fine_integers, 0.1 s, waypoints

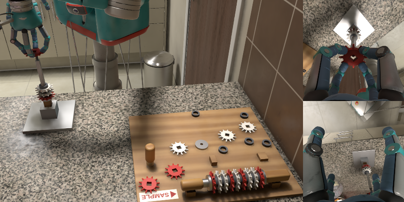R 349 60 1178, 0 0 -100, 0 100 0, 126, tips 0 -73 123, 72 0 123, 0 72 123, -72 0 123. L 452 271 1143, -1 1 -100, 78 -62 -2, 35, tips 0 24 123, 24 0 122, 0 -24 123, -24 0 122. Base. Camera 801 1115 1568, -57 -57 -59, -70 71 0
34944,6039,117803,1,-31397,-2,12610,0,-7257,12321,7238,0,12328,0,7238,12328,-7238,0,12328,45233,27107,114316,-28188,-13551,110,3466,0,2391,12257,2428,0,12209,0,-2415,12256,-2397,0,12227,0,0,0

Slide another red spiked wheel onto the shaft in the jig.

34934,6020,117772,4,-31403,-9,12610,0,-7253,12323,7235,0,12329,0,7235,12329,-7235,0,12329,44918,27113,113367,-28190,-13548,109,1978,0,1106,11676,824,100,11510,0,-550,11399,-703,100,11436,101,7,0
